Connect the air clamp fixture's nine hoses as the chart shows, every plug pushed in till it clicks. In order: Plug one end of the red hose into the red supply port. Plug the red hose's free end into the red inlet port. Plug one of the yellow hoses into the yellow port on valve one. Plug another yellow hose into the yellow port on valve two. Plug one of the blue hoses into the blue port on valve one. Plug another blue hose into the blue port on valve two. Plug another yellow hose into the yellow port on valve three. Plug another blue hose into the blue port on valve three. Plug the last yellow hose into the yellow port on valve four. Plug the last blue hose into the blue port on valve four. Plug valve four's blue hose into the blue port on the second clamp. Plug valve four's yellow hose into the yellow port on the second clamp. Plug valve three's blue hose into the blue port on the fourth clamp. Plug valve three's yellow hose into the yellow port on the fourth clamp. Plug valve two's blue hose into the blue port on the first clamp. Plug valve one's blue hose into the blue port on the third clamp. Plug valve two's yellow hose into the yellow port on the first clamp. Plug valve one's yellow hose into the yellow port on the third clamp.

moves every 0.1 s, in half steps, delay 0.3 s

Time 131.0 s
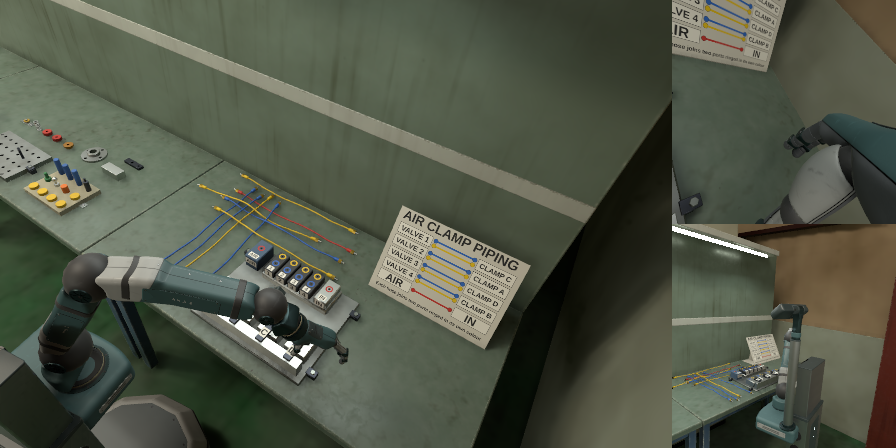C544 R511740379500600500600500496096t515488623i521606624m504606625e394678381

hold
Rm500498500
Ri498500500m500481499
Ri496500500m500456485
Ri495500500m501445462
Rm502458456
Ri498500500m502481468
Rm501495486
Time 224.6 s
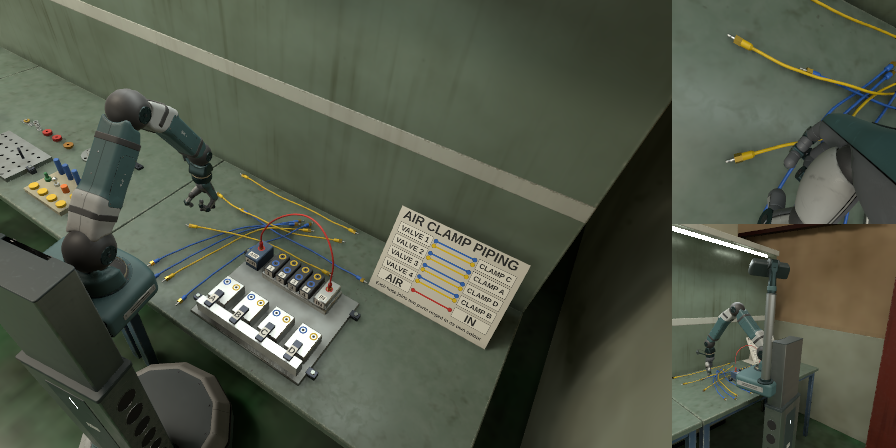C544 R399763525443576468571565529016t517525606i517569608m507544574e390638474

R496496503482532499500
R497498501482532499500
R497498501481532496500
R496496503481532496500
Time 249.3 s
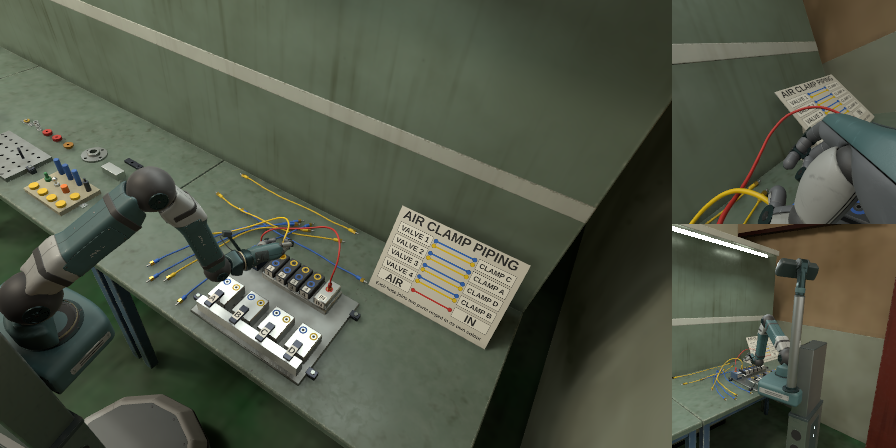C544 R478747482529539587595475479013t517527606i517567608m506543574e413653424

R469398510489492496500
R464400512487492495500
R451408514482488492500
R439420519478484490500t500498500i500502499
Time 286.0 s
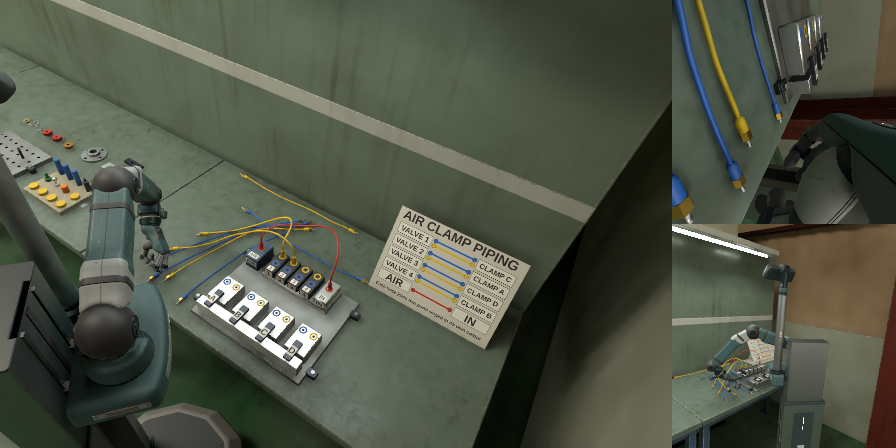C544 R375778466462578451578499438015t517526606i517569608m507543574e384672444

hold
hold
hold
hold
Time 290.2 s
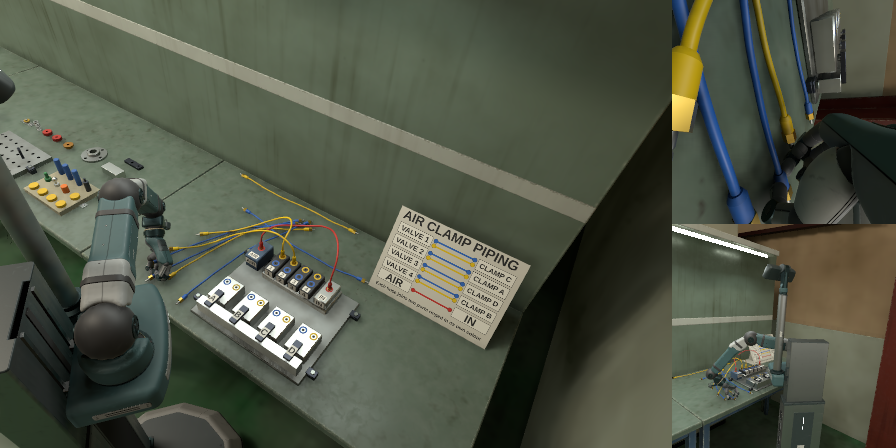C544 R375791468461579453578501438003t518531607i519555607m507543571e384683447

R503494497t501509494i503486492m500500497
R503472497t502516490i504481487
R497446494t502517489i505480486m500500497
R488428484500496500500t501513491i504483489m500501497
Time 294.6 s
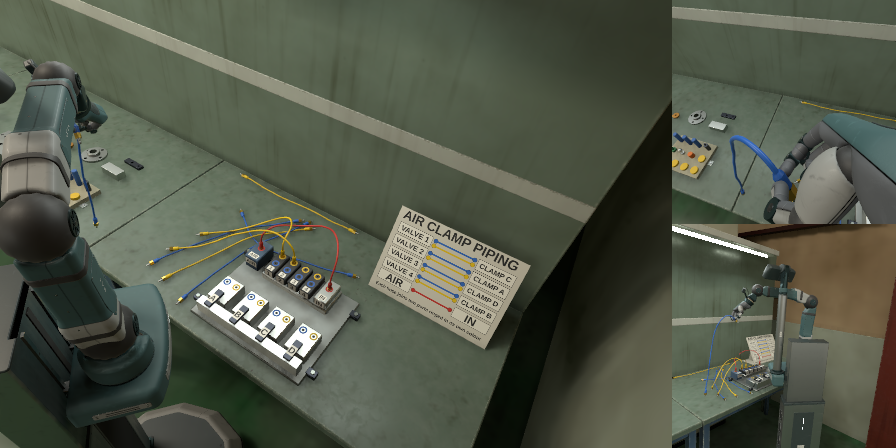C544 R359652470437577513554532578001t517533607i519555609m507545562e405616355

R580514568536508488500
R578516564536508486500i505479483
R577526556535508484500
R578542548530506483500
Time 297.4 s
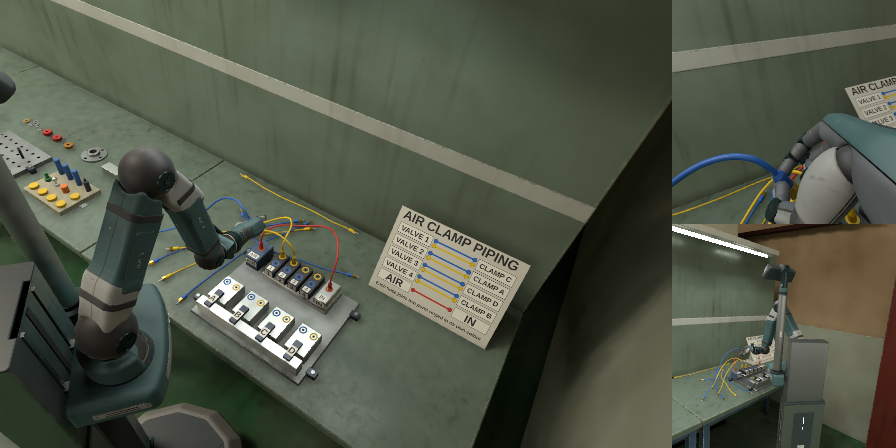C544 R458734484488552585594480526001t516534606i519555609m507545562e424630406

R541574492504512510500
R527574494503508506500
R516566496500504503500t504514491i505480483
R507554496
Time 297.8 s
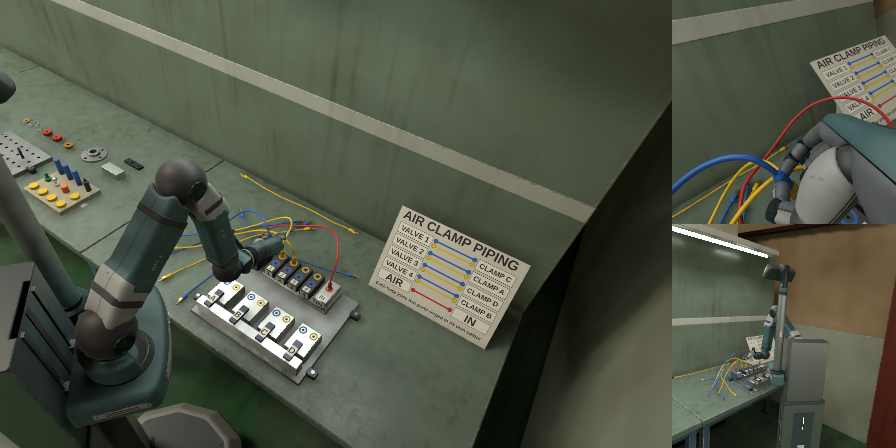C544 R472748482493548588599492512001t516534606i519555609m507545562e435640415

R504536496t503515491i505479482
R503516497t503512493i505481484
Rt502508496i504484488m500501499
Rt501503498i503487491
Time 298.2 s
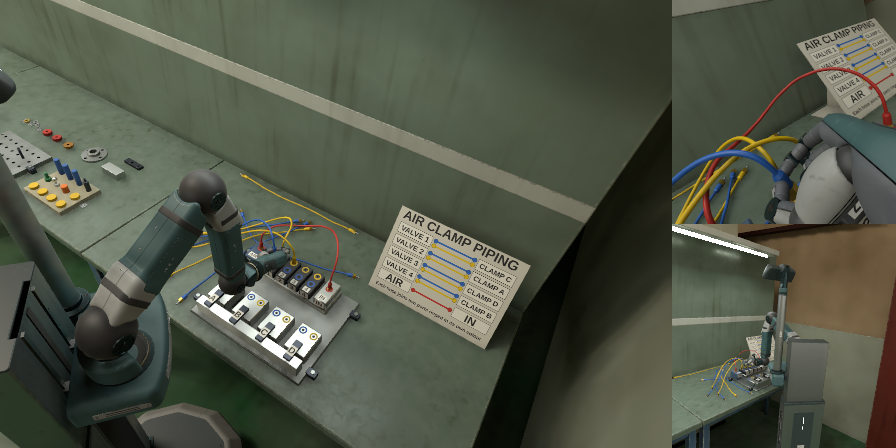C544 R474762481494547588599494509001t517534606i519555609m507545562e443653422

R500500500
hold
hold
R499500499
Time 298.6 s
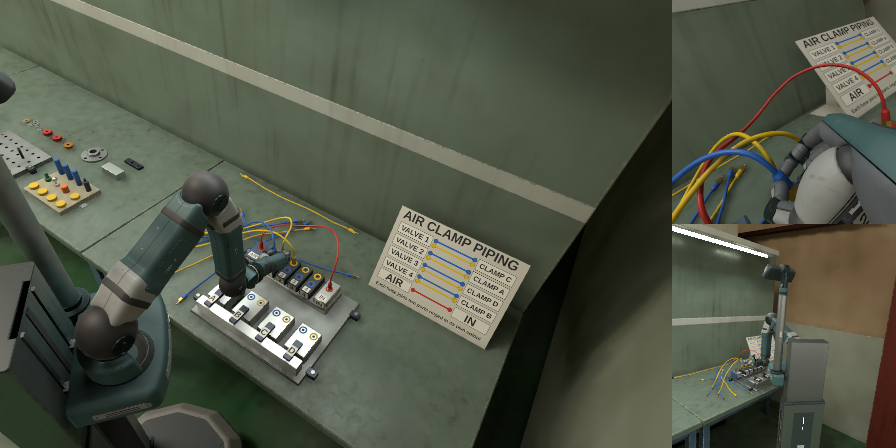C544 R475763481495547588599494509002t517533607i519555609m507546562e444655423

hold
hold
Ri503487490m500499501
hold
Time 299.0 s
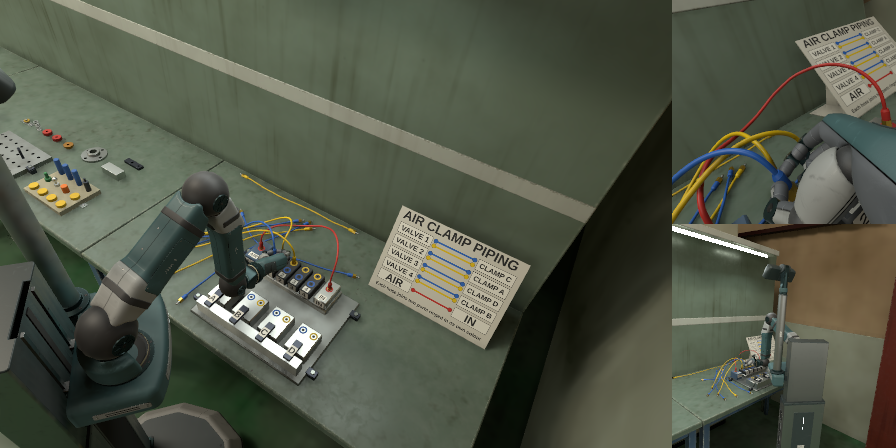C544 R474763481495547588599494509002t517533607i519555609m507546562e444655423

R500500500501500501500
R500506500506502503500
R503514500511504506500
R503518500512504508500
R503516500512504508500
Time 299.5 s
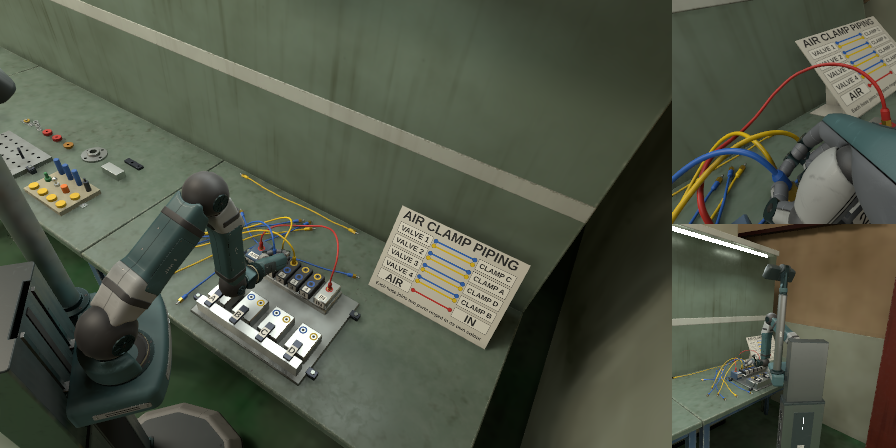C544 R474763481494547588599494509002t517533607i519555609m507545562e444655423

R503512500510504505500
R501512499
R500510500
R500510500
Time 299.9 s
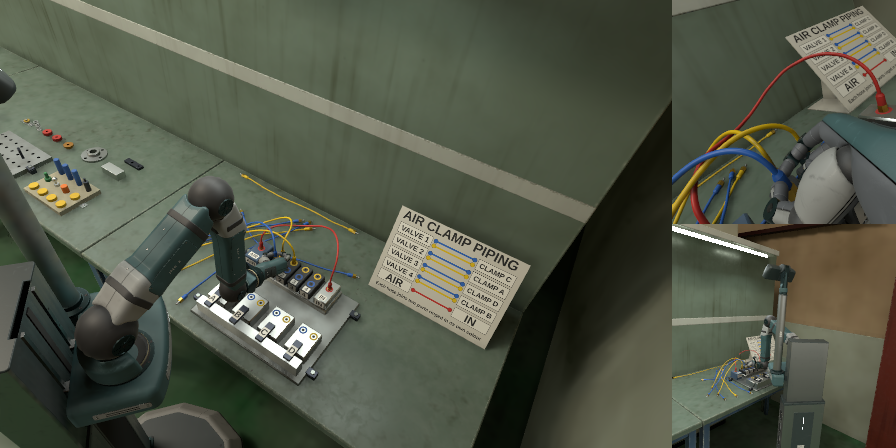C544 R475766482495539592600499506002t517533607i519555609m507545562e446661426

hold
Rt500505497i503486490
Rt500508496i503485488
Rt501510494i504483486
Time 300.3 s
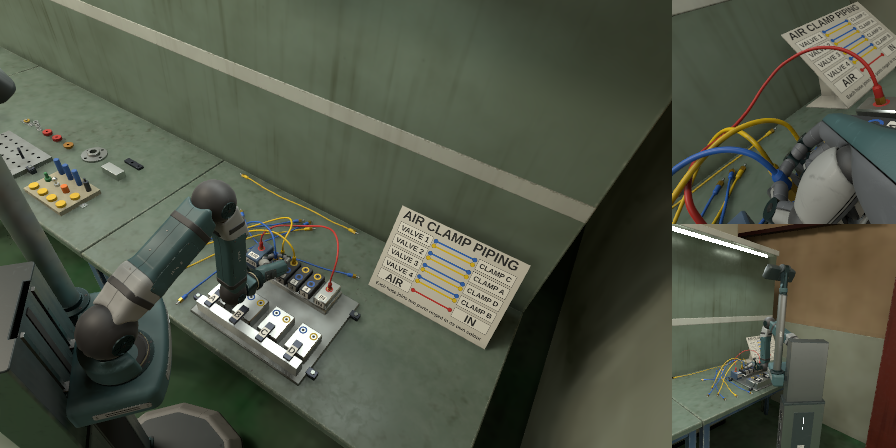C544 R475768482495537593600499505002t517533607i519554608m507545562e447664427

Rt501511494
Rt500509495i503485488
Rt500506497i503486490
R499506496t500504498i503488492
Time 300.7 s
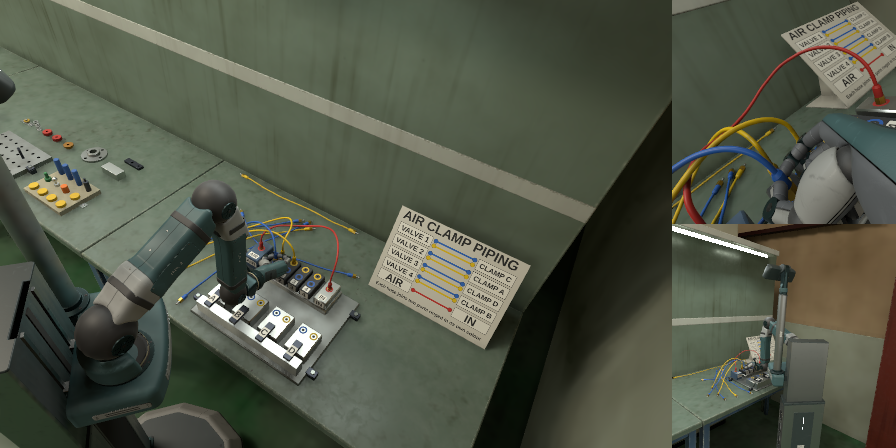C544 R475768482495537593600499505001t518533607i519554608m507545562e447664427

R500510492499502501500t500502498i502489492
R500510492t499501499i502490493
Rt499500499i502491493
Ri500492494
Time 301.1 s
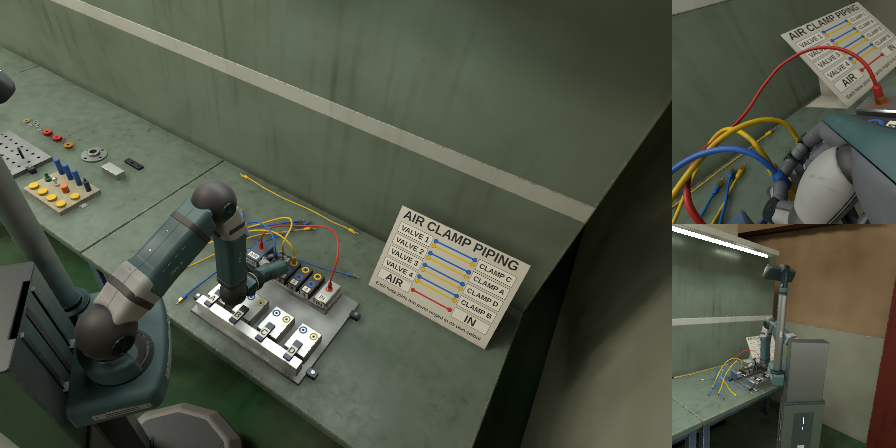C544 R475768481496537593600499505002t518533607i519555608m507545562e447664427

Ri498493496
Ri501493496
Rt499501499
Ri502492495
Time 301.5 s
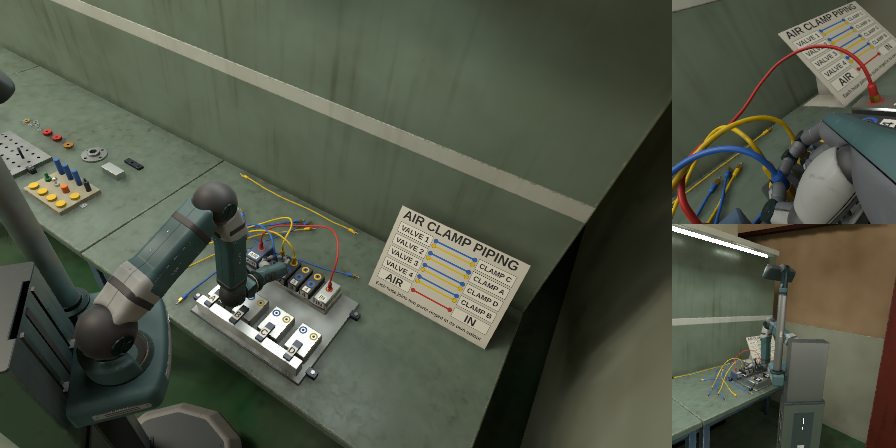C544 R475769480496538593600500505003t518531607i519554607m507545562e447664427

R499504499501502504500t500508496i502487491m500500502
R500506497504504510500t501516492i503482486
R501510499506502503500t501518490i503480484m500500501
R500514500503498492500i504480483
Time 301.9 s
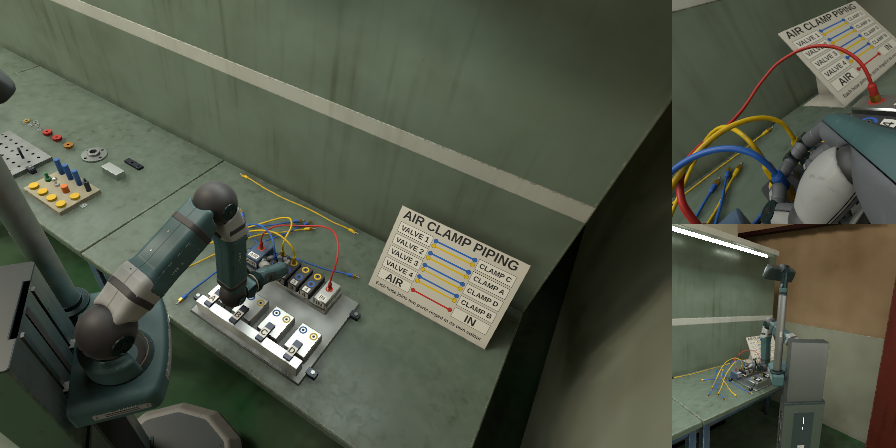C544 R475769480496537593600500505004t518531607i520554608m507545562e447664427

R499516499501496483500m500500499
R499520496499496479500
R499522496499496479500t500517489i504481486
R499522499499498484500
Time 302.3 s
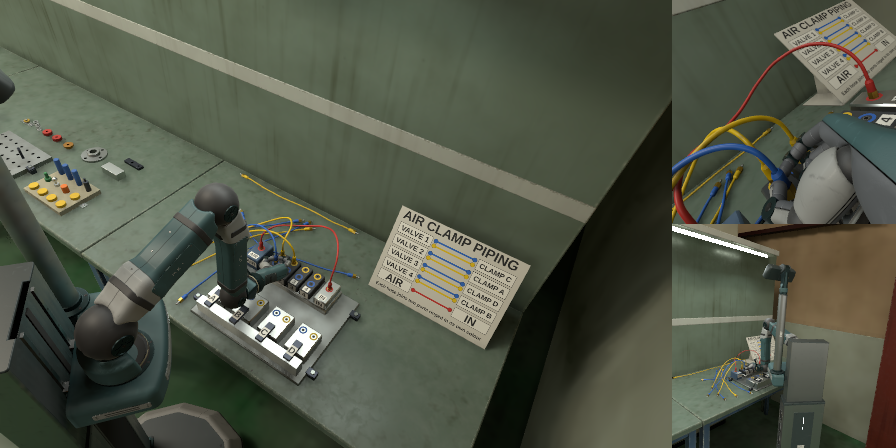C544 R476770481497534594600500504002t519533607i519554608m507545564e448667428

R499520499499498490500
R499520499
R500516500
R500512500500500500500
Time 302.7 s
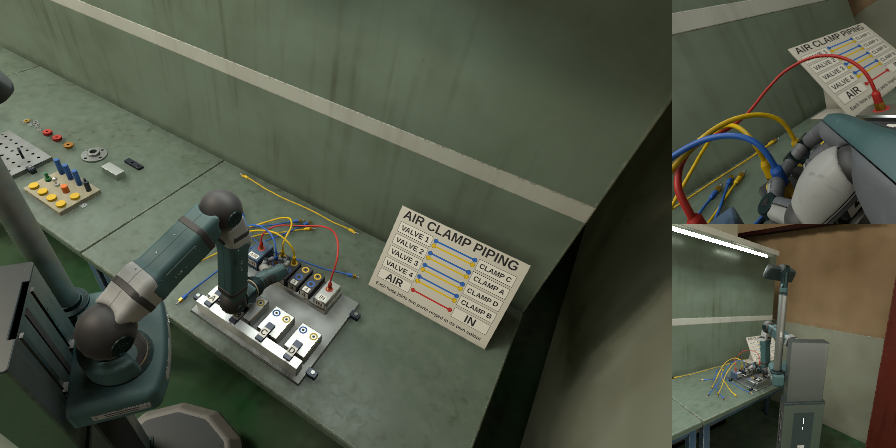C544 R476771480499534594599485506001t523534606i519554608m507545563e449672430

hold
hold
R503504503499500501500
hold
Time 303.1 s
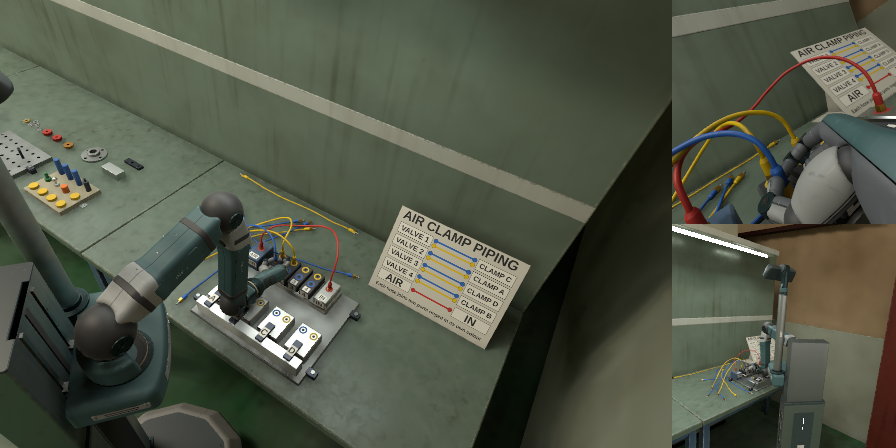C544 R476772480500534594598482506001t522534606i519554608m507545563e450674430

R503508503t500517488
hold
hold
R503504503493500504500
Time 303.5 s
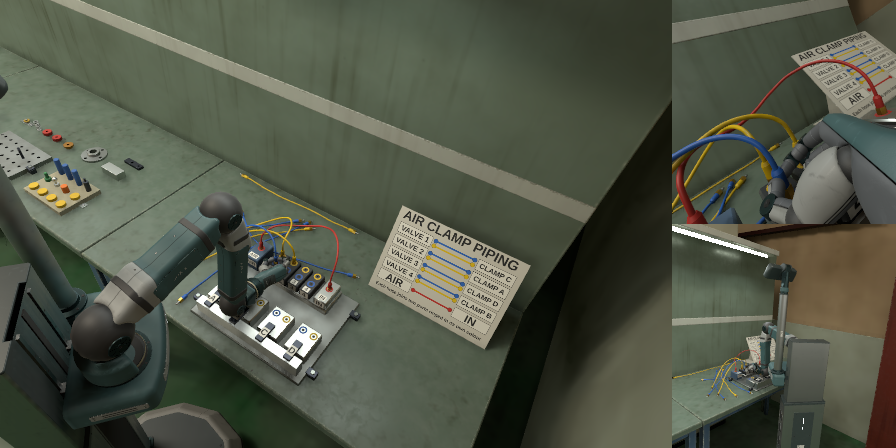C544 R476771480501532595598481506001t521534607i519554609m507545563e450674430

R503502503488500508500
R501502501493500507500
hold
R501502501499500501500
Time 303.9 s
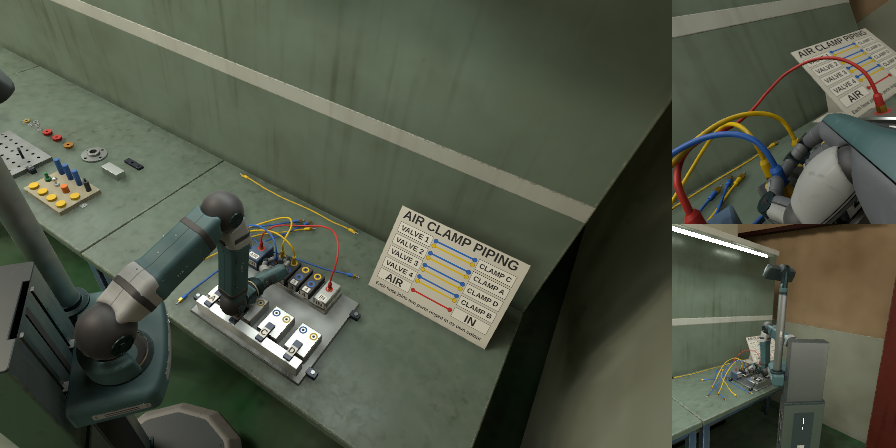C544 R476771480500535594598483507001t523534606i519554608m507545563e450672430

hold
hold
Rt498509496i502489494
Rt501500500i500499500
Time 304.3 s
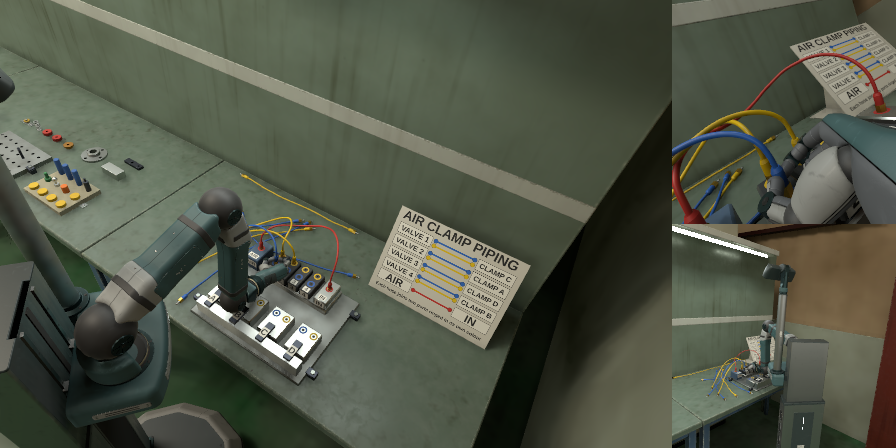C544 R476771480499538592599486507001t523534606i519554608m507545563e449670429

R501500501t500498500i500502500
Rt500496500i499504500
Rt498491499i499512499m500499503
Rt495491500i498512499m500500506
Rt495492500i499508499m500500506
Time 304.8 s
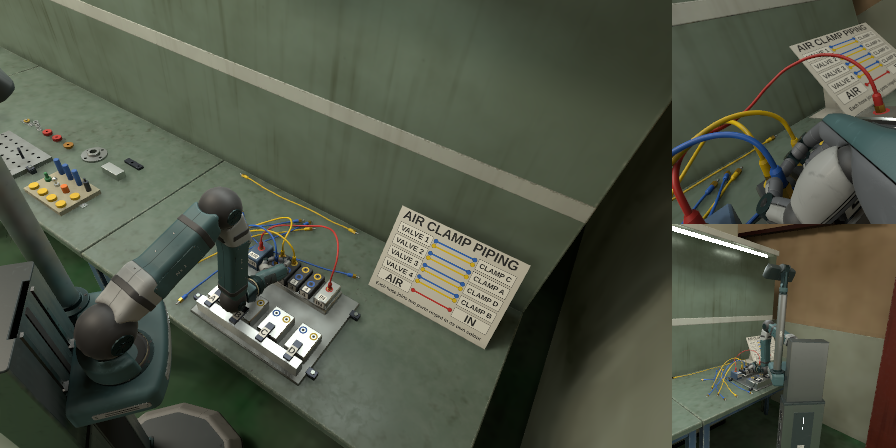C544 R476771480499538592599486507003t523532607i519556609m507545563e449670429

Rt496501500i499502500m500500506
Rt498504500m499499505
Ri500499500m499499504
hold
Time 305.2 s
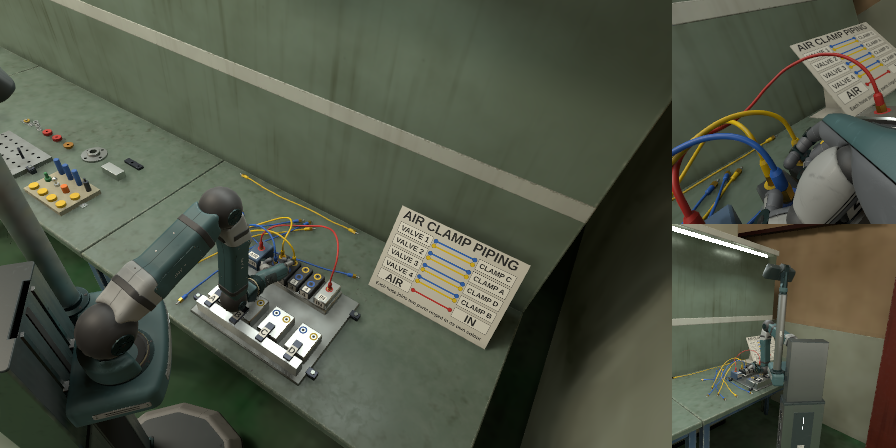C544 R476771480499538592599486507019t519522607i517567608m507544569e449670429

hold
Rt500501500
hold
R499486487500502500500
R497466473
R498438472500504500500
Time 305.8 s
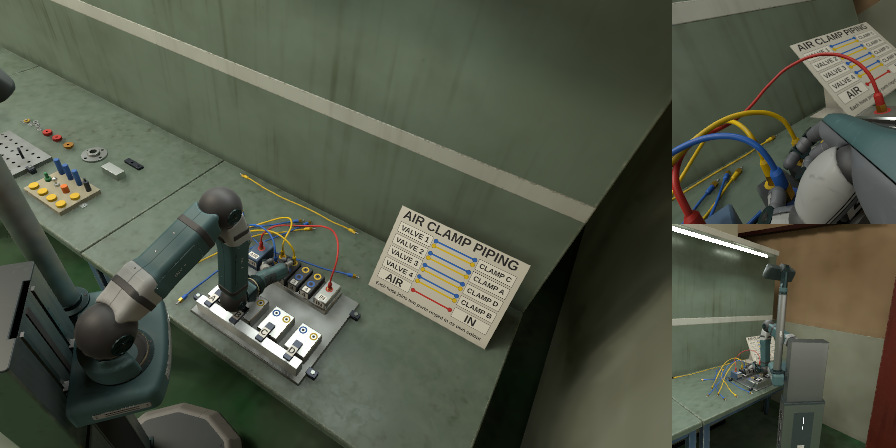C544 R476771480499538592599486507013t517527607i517567608m506543573e449670429

R499414482
R498400489
R495394491499500501500
R492392494497500506500
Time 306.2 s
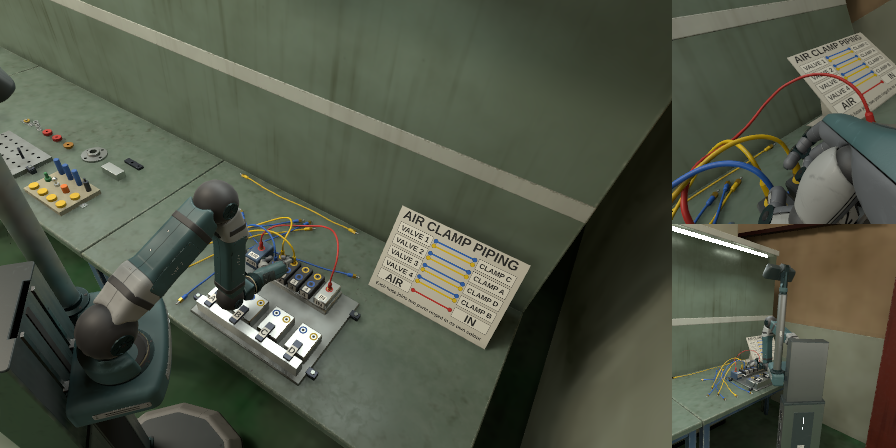C544 R476761476501539592599486505013t517527607i517567608m506543573e448662426

R487390498497500508500
R484390501495498510500
R480392502494498511500
R476394503494498514500
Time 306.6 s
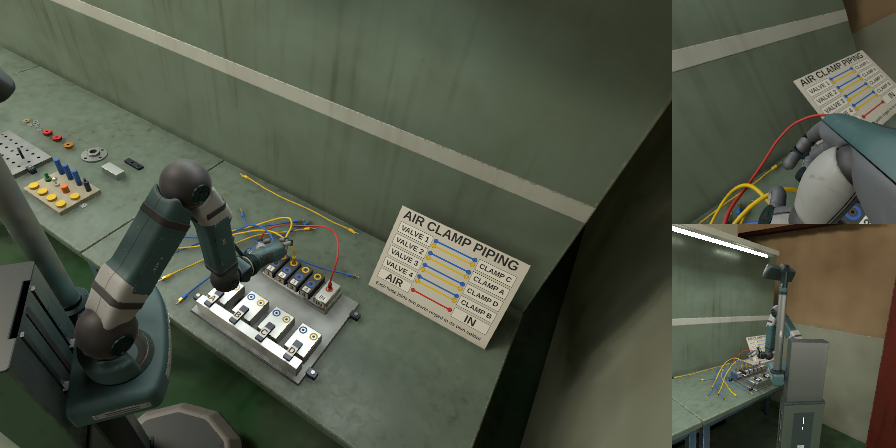C544 R474738474500540592599489505013t517527606i517567608m506543573e438639412

R472396505491498517500
R464404506487496521500
R454418507484496526500
R447442508482496531500
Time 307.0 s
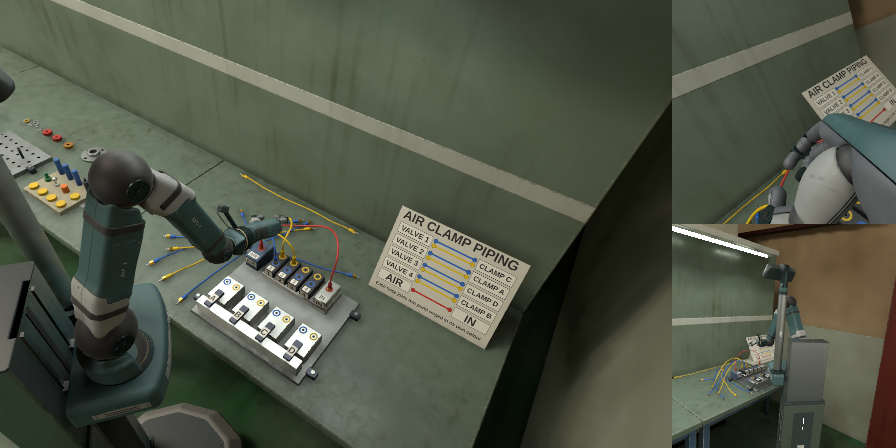C544 R470715474494543590600499507013t517527606i517567608m506543573e420621390

R445466508479496530500
R443482509476496530500
R442494508475498529500
R442502508475498529500
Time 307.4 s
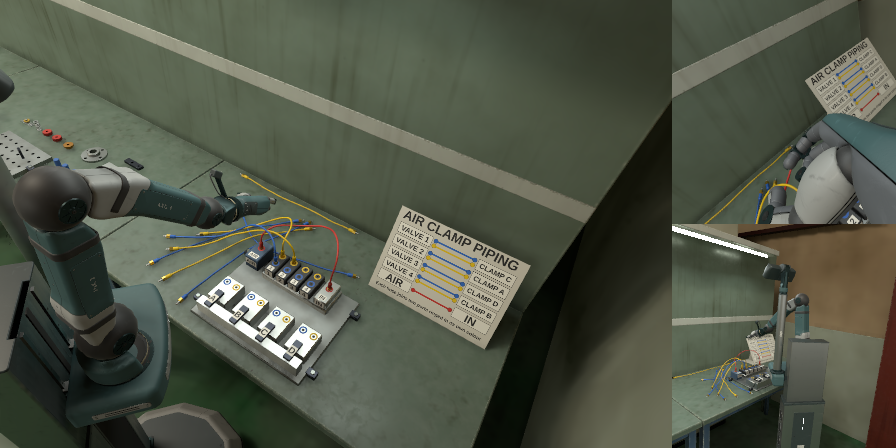C544 R461700475484550585598517508013t517527606i517567608m506543573e404615370

R442508511474498527500
R440516512472498526500
R439522511471500524500t500498500i500502500
R439528511469500523500
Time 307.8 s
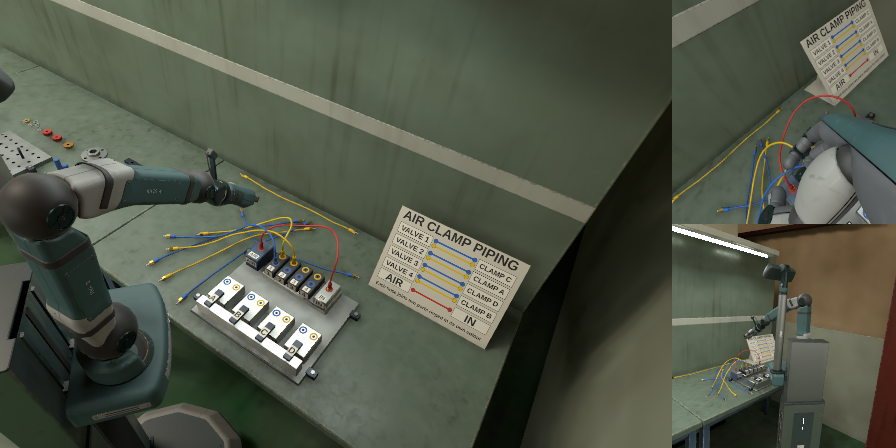C544 R447698476469560573591542503013t517527606i517567608m506543573e401615365

R436536511468500522500
R437542512467500520500m500500501
R437548512467502517500
R436552511465502516500
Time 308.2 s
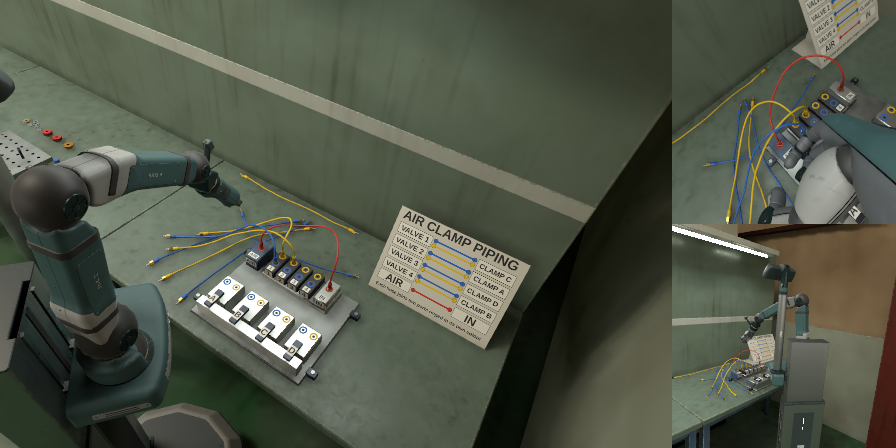C544 R434704478458569559582557492015t517526606i517568608m506543574e403615370

R436554511466502513500
R434554512466502510500
R435554512463502507500
R436554511463502504500
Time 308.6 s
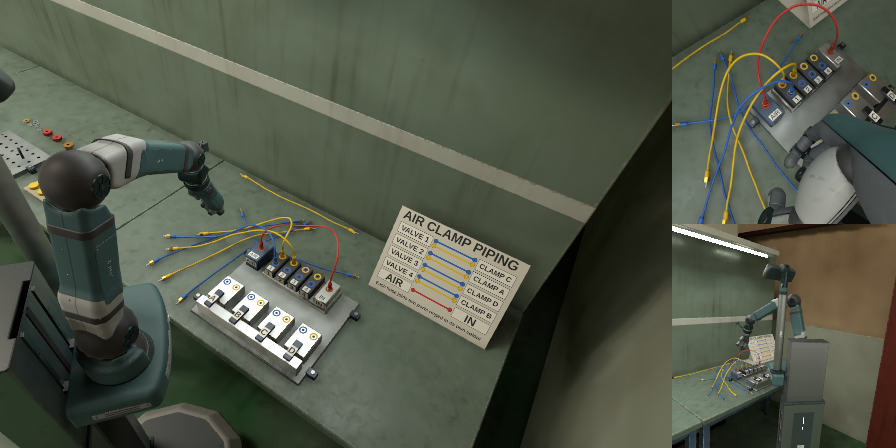C544 R420715479450576541574563475015t517526606i517569608m506543574e406617383

R439556511463502502500
R440554509463500502500
R440554509463500499500
R442554511463502496500
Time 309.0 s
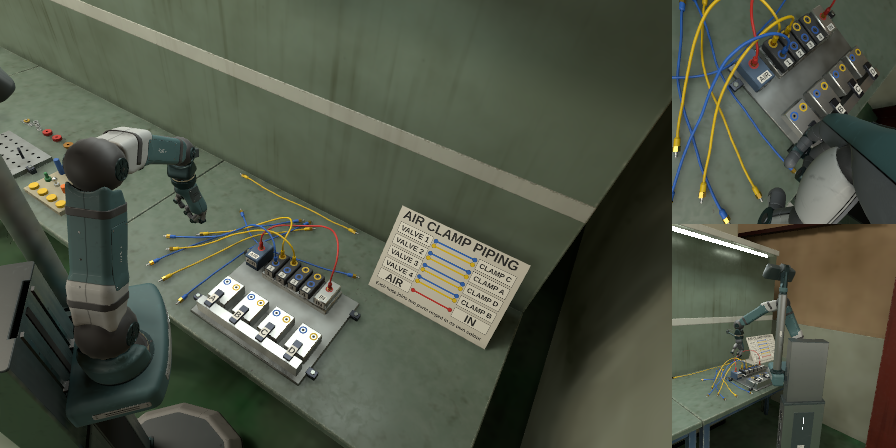C544 R405727481446582520570557456015t517526606i517569608m506543574e405623400

R442554511463502493500
R443554509465500492500
R443556509466500490500
R442562511466500488500
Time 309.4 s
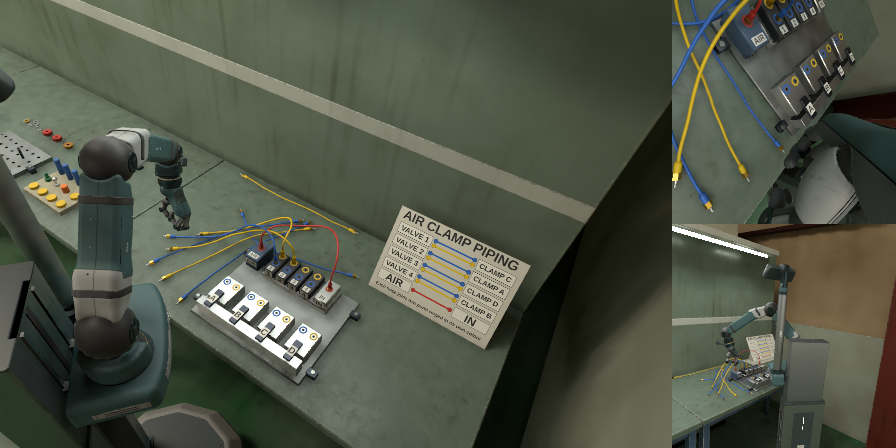C544 R392739482449586497571540442015t517526606i517569608m506543574e400634419

R443568512467500485500
R452582510472500485500
R464596506479500489500
R479598504488498492500
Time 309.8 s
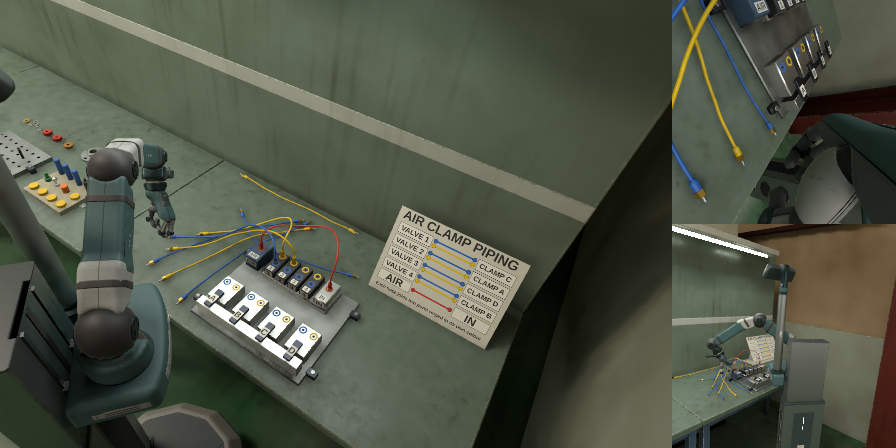C544 R380751483456586477573520435015t517526606i517569608m506543574e391653435

R489592502493500496500
R496574501
R501554499
R503528500
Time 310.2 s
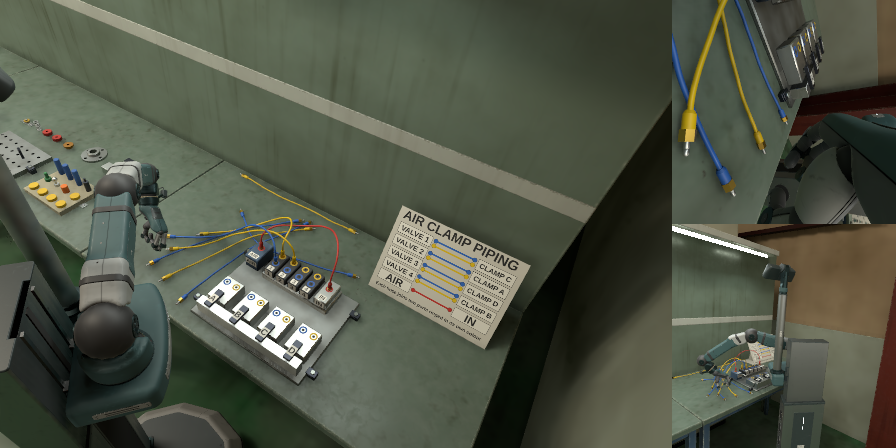C544 R371773484464585461574500433015t517526606i517569608m506543574e383679446

hold
hold
hold
hold
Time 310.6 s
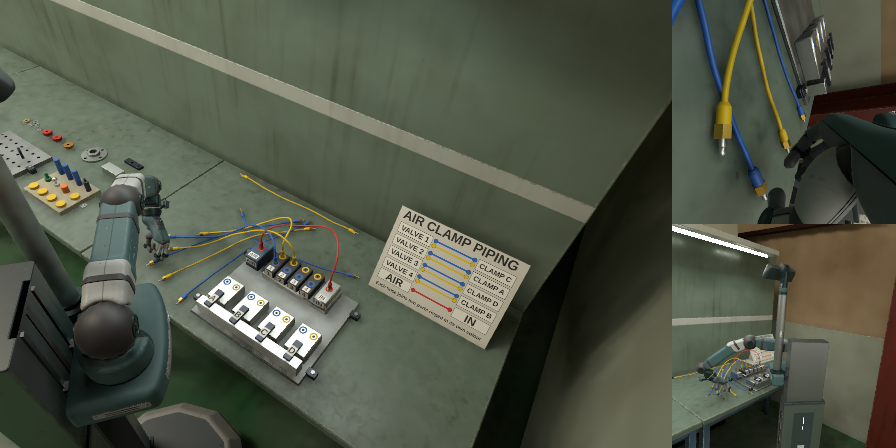C544 R370782484465585460574500433015t517526606i517569608m506543574e382689448

R500500500
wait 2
R499520499
R499540496
R499542496
R499534499
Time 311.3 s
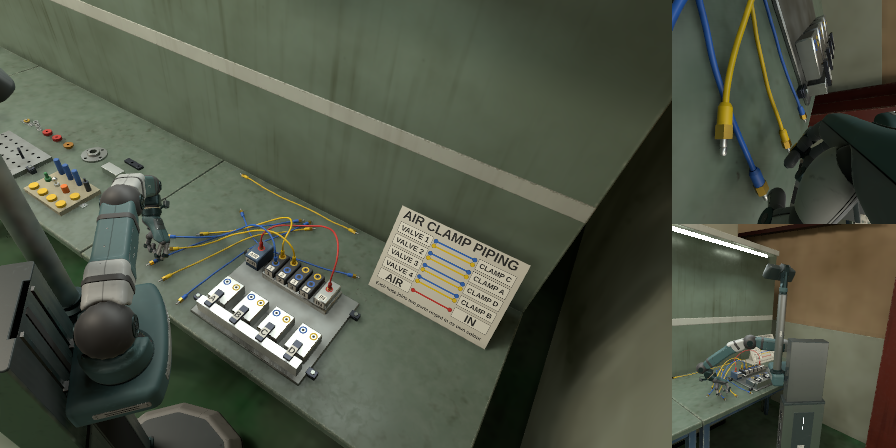C544 R370783484465585461574500433015t517526606i517569608m506543574e382689448

R500518500
hold
hold
Rt500505500i500496500
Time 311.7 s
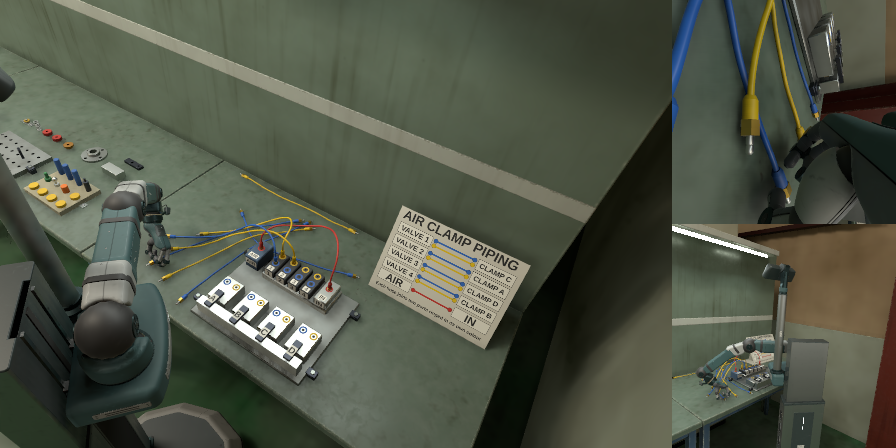C544 R370791484465585461574500433015t517526606i517569608m506543574e382696448

Rt501505500
Ri501495500
Ri501496501
Ri500496501
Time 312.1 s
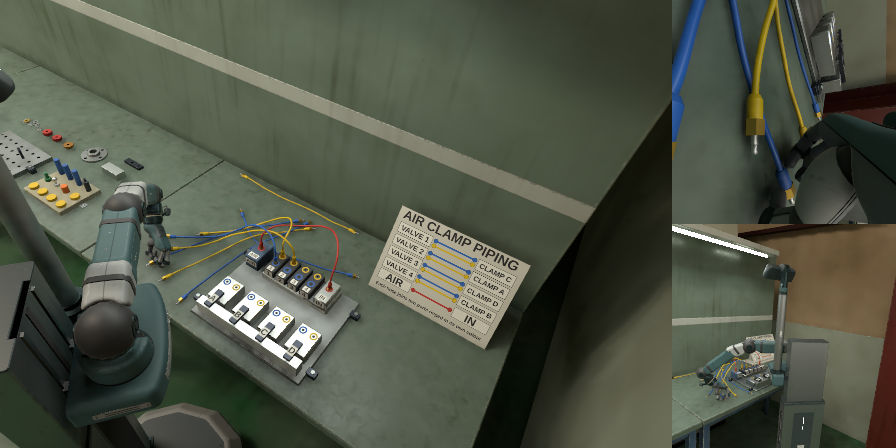C544 R370791484465585461574500433013t517528606i517567607m506543574e382696448

Rt500501500i500496500
Rt500502500i500495500
Rt500503500
Rt500503500i500496500
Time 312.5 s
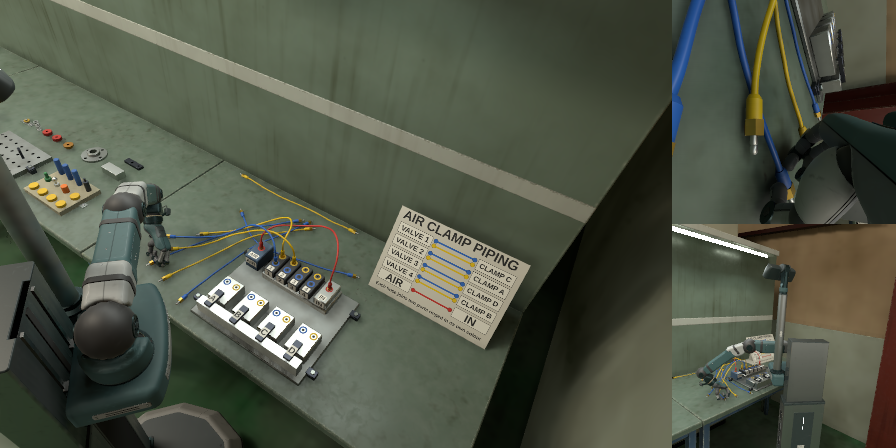C544 R370791484465585461574500433007t518531606i518563607m506543574e382696448

Ri500496501
Rt500503501i500496501
Rt500499500i500499500
R500504500t501502498i501498498m500501498
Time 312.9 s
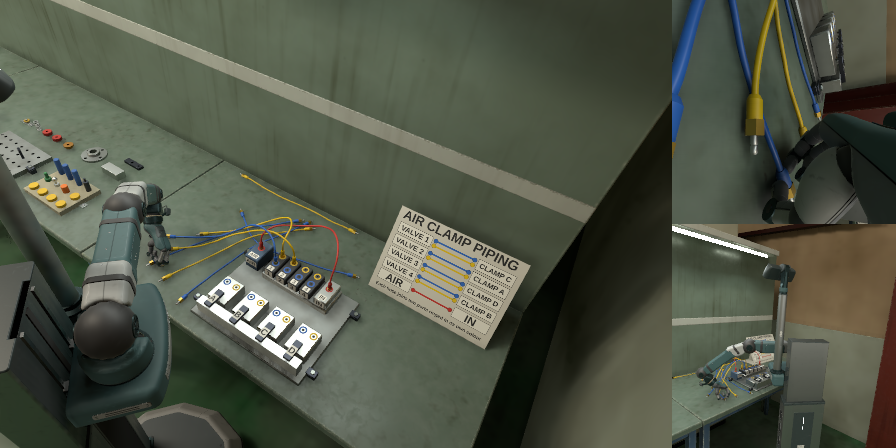C544 R370791484465585461574500433003t517533606i518560607m506543574e382696448

Rt501505497i501495497m500500497
Rm500500497
Rt501506498i501494498m500500497
Rm500500497
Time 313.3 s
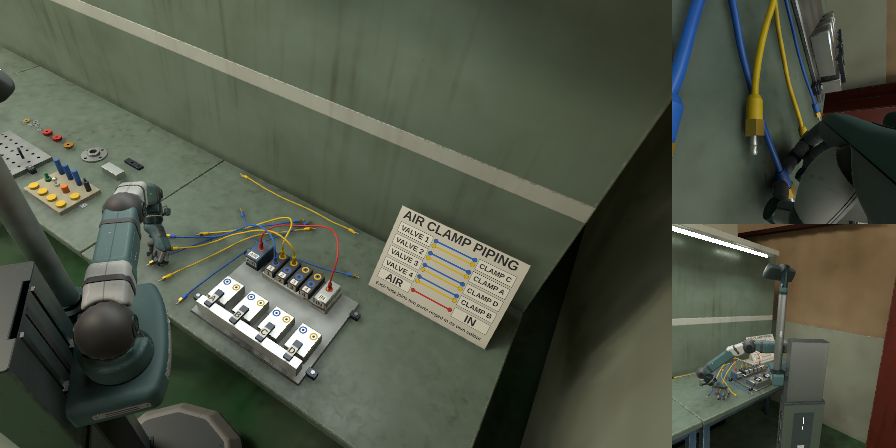C544 R370791484465585461574500433002t517534606i519558607m506544573e382696448

Rm500500497
Rm500500497
R500500500t501508497i501492497m500500497
R500482500t502514492i502486493m500500497
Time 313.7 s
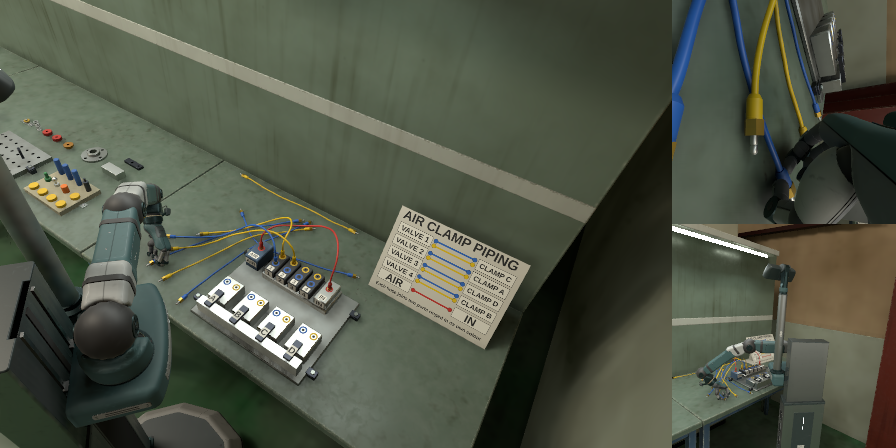C544 R370791484465585461574500433001t517534606i519558607m506543569e382696448

R500458497t503520487i504481488
R504440480499498501500t502517490i502484490m500501497
R506436459t502514493i500487492
R509460431500498500500t502510495i501490494m501501498
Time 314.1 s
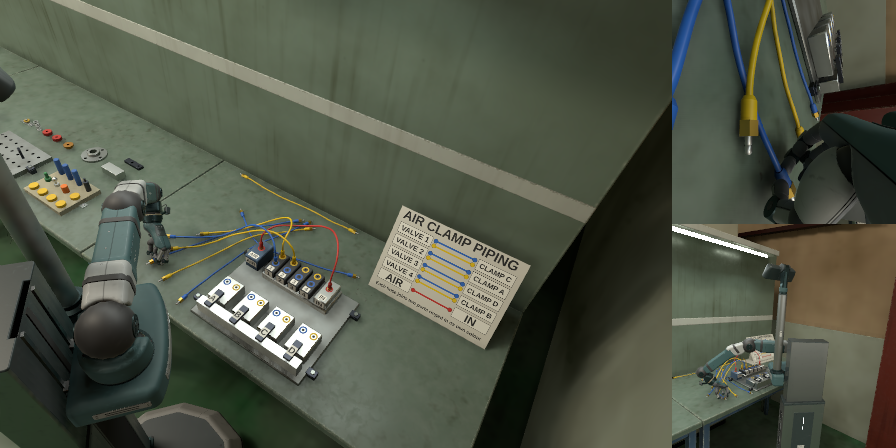C544 R370790484465585461574500433001t518535606i519558607m506543566e382695448

R510488406500498500500t502513494i501488493m500501498
R508496394500496500500t502515492i500486491m500501499
R504490393499494499500t503517491i503484490
R498474395497492500500t503519489i504483488
